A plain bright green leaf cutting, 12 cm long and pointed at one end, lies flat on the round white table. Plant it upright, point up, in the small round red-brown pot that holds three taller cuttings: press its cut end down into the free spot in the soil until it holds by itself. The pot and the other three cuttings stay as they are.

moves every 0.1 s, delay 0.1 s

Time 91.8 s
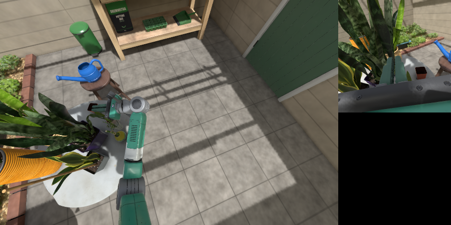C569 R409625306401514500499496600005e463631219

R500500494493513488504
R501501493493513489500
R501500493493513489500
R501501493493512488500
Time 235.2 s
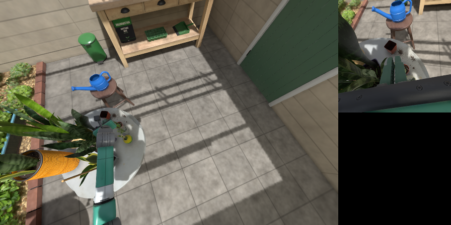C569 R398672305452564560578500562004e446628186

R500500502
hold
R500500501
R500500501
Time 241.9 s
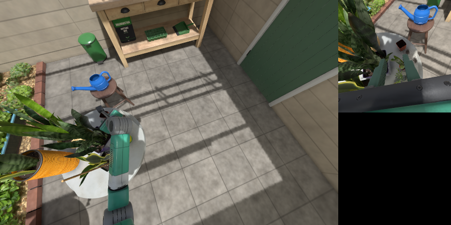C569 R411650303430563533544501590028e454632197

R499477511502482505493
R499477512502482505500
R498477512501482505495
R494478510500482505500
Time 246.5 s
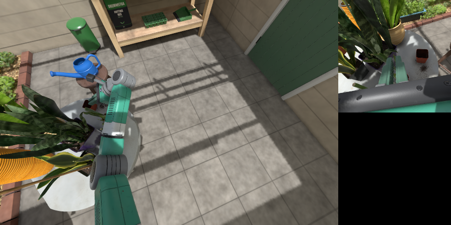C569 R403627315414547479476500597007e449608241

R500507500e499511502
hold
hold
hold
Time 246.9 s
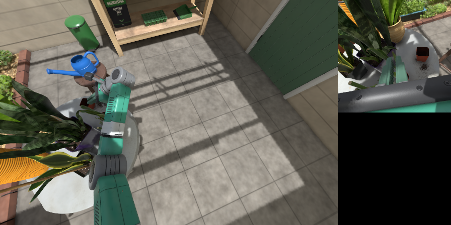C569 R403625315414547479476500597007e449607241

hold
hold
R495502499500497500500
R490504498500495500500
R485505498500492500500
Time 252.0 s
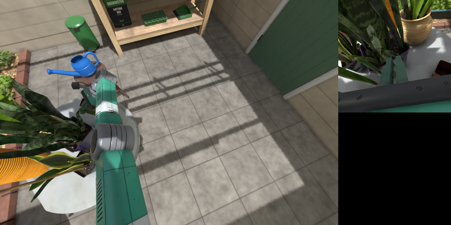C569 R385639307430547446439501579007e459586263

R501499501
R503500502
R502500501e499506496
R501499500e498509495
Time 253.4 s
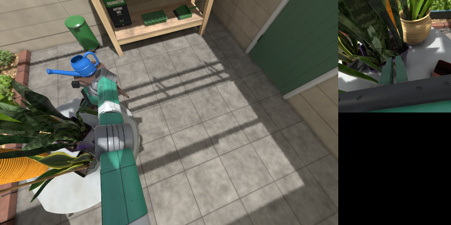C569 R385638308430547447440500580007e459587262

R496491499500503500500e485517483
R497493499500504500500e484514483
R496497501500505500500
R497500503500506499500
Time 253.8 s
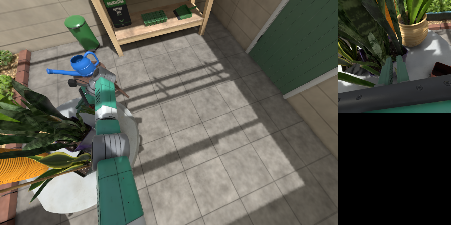C569 R384634307427547450443500582010e454593256

R497501504500505499500
R498501504501504499503e494503493
R499501502501503500500e493501494
R499501501500502500500e496500497
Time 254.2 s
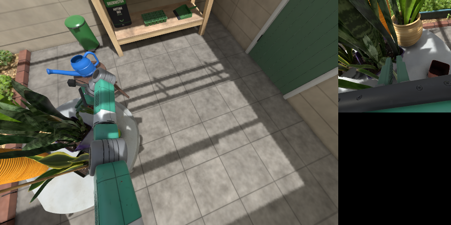C569 R383634309425548455449500586010e451596253

hold
hold
R500500500
hold
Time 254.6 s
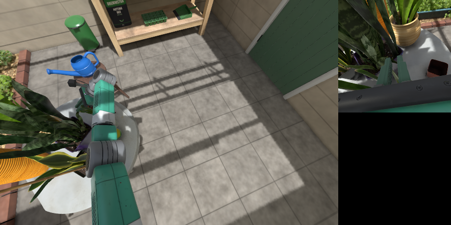C569 R382635309424548457451500587013e450596252

hold
R500501500
hold
R500501500
hold
R501501500
R502501501
R502501502
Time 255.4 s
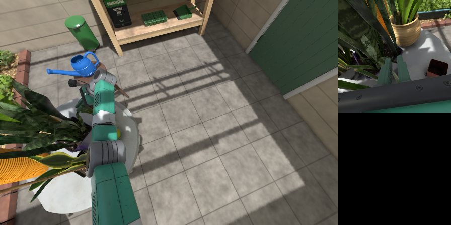C569 R382635309424548457451500587013e451596252

R502501502
R502501502
hold
R502501502
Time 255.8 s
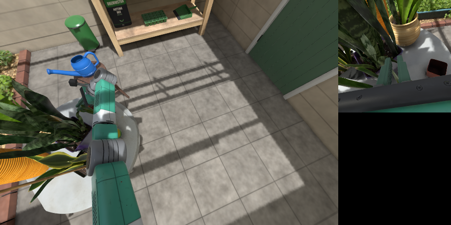C569 R383635310424548457451500587013e451596253

R503501502
hold
hold
hold
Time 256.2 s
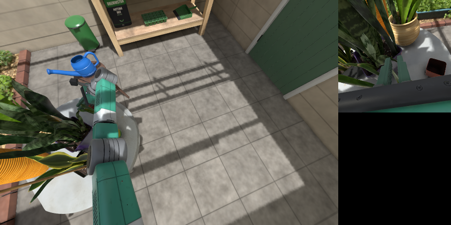C569 R384635311424548457451500587013e452595253

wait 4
R500501500
hold
hold
R501500499
hold
hold
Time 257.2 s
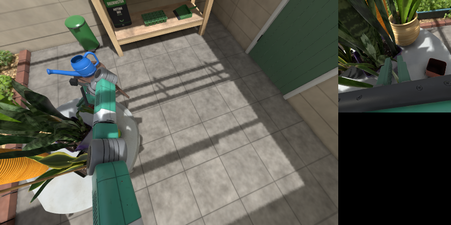C569 R384635311424548457451500587013e451595253

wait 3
R500500501
hold
hold
R501500501
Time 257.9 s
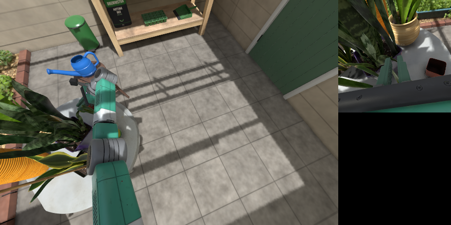C569 R384635311424548457451500587013e452595253

R501499502
hold
R501500502
R501500502
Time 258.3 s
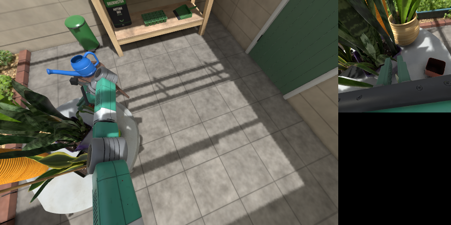C569 R384634311424548457451500587013e452595254

hold
R501499502
R501500502
R501500502
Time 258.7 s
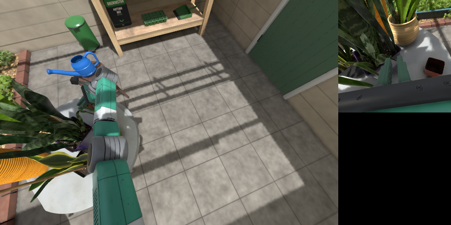C569 R384634312424548457451500587013e453594255

hold
R500500500
hold
hold
hold
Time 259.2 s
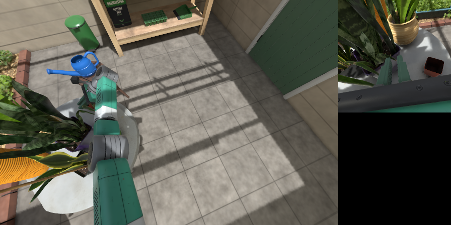C569 R385634313424548457451500587013e453593256

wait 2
R500497500
R500495500500500500509
R501494501
R503494502500500500522
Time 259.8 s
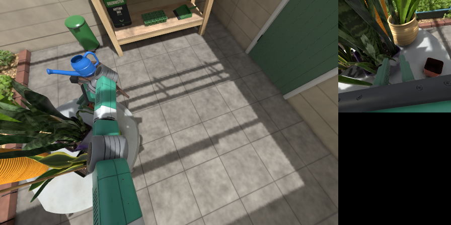C569 R385633313424548457451500587022e453593255

R505494504
R506495505500500500503
R506497505
R505498503
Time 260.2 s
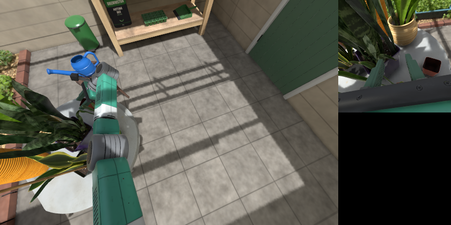C569 R387631314424548457451500587046e453592256

hold
hold
hold
R504499503500502500495
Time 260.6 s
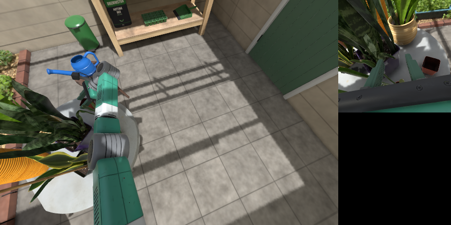C569 R388630315424548457451500587046e454592257

R509498507500505500487
R515497509499508501500
R517497510499510501500
R514500508500511500500
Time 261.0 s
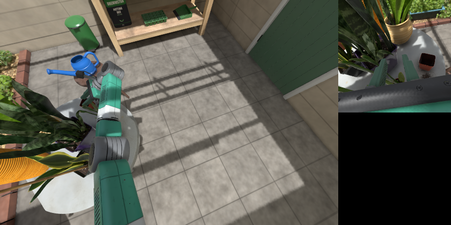C569 R391630317421548462457500590033e453595255

R511503505500511499496
R509504503500511499500
R509504502501511498500
R508504502501510498500e498517485
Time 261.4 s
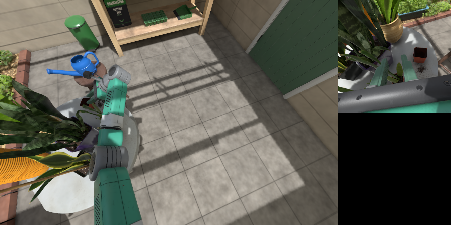C569 R397630320416548477474500596029e451602248

R506503502500508499500
R504502502500505500500
R503502501500504500497
R501501500500502500497
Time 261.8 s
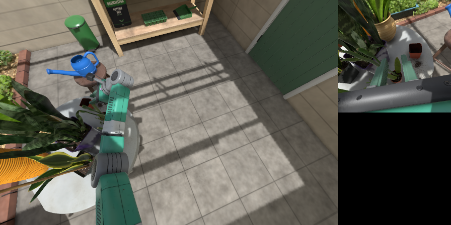C569 R400631321415550485483500599029e450607243

hold
hold
R498500501500498499500
R496501500499496499500
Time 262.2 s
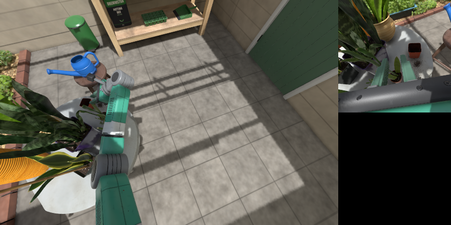C569 R400632321414550487485500599026e450608242

R493501501498493499500
R492501501498492498497
R492501502499492498500
R493502501499492498500
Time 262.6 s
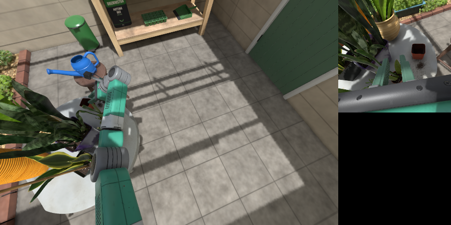C569 R397632321417551477475503597023e451603247

R492502501498491498500
R493503501498492497497
R495506500499494498500
R497510498500496498500
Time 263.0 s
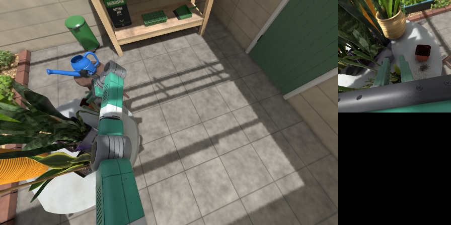C569 R394633322422553467465506593020e455595256

R498510497500497499500
R498507499500498499500
R499505499500499499500
R499504500
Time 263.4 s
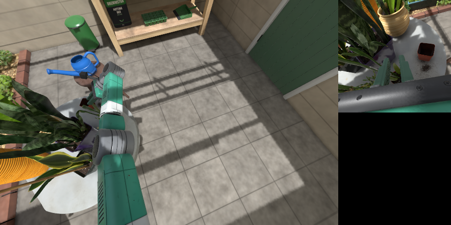C569 R393637321425554463460507591020e458591260

hold
R500501500
hold
hold
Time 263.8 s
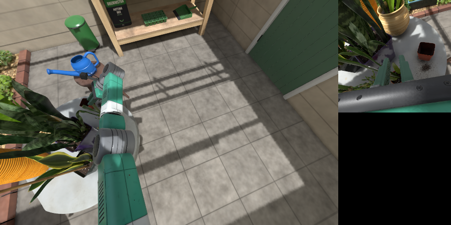C569 R393638321425555463460507591020e458590260

R500500500500499500500
hold
hold
hold
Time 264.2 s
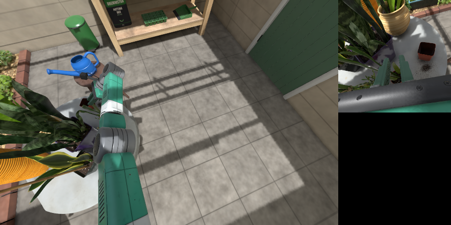C569 R393638321425555462459507591020e459590261

hold
R500500500500500500497
R500500499
R500500498
R500500498
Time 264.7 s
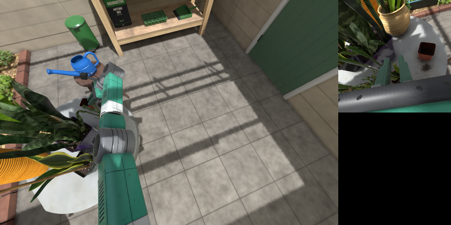C569 R393638320425555462459507591017e458590260

hold
hold
R499500500500500500497
hold
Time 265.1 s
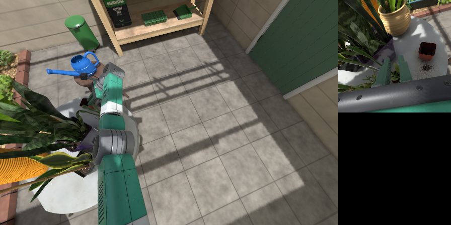C569 R393638320425555462459507591017e458591260

R500500500500500500497
hold
R500501500500500500497
R500500500
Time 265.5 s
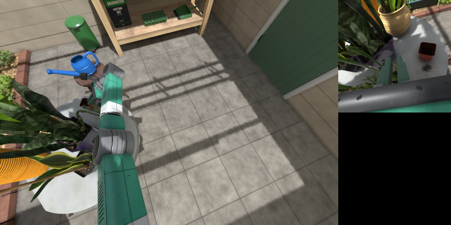C569 R392638320425555462459507591007e458591260

hold
R500500499500500500497
hold
hold
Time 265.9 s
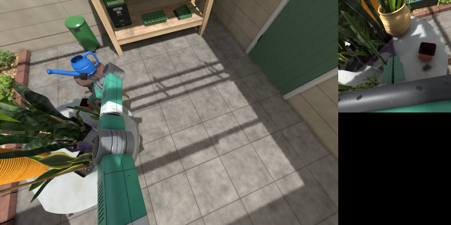C569 R393638320425555462459507591001e458591259

hold
hold
hold
hold
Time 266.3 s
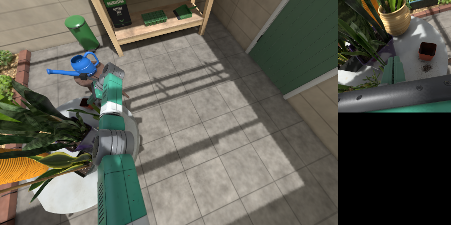C569 R392638320425555462459507591001e457591259

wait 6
R500500500500500500510
hold
R500500500500500500518
hold
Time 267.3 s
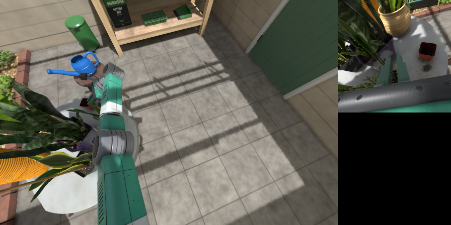C569 R392638320425555462459507591011e457591259

R500500500500500500509
R501497500
R501493501500500500514
R502489501500501500500
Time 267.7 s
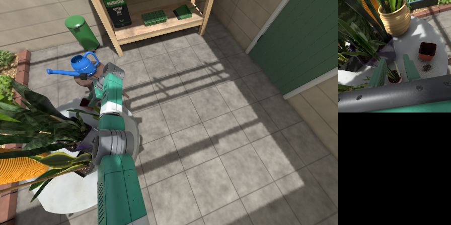C569 R393638320425555462459507591037e457591259

R504485501501501500508
R508486502502504500500
R511488504504506500505
R512492504504507500500
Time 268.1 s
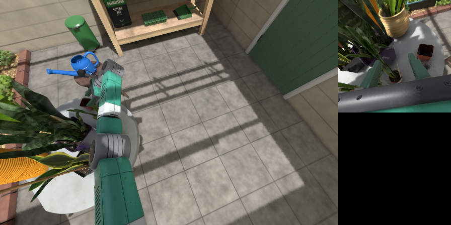C569 R395632321424555465462506592059e454594256

R510494504503506500500
R507495503502505499500
R505496502502504499500
R503498501
